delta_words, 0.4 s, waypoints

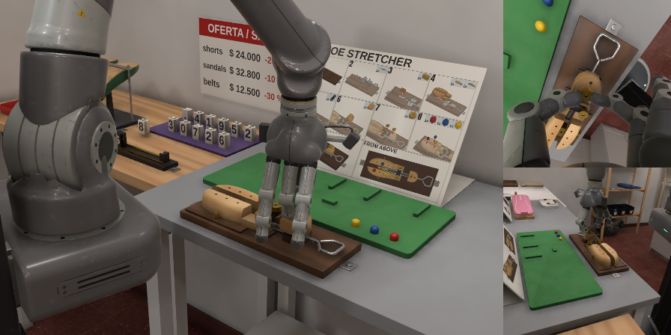R 79 474 940, 0 100 0, -29 0 -96, 13, tips 0 -20 158, 30 110 169, 0 16 160, -30 104 172. Camera 547, 0 39 92, 100 -1 0

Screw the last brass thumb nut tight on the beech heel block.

R down 1 near 1 cw 12 close 13t500513492i500498501m500482489r500497501
